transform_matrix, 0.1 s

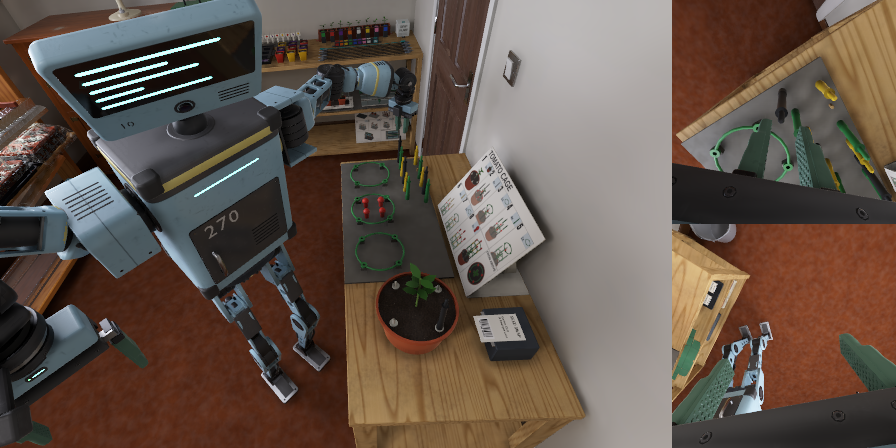R 383 -376 543, 0 0 -100, 0 -100 0, 110. L -26 832 180, 0 0 -100, 100 0 0, 26. Base. Camera 730 -242 973, -53 45 -72, 71 70 -9
right matrix: 1.000 -0.001 0.003 0.383 -0.001 -1.000 0.001 -0.376 0.003 -0.001 -1.000 0.543; gripper: 0.110
left matrix: 0.002 1.000 -0.002 -0.026 1.000 -0.002 -0.002 0.832 -0.002 -0.002 -1.000 0.180; gripper: 0.026
base: 0.000 0.000 0.000

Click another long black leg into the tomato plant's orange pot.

left matrix: 0.002 1.000 -0.005 -0.027 1.000 -0.002 0.001 0.834 0.001 -0.005 -1.000 0.175
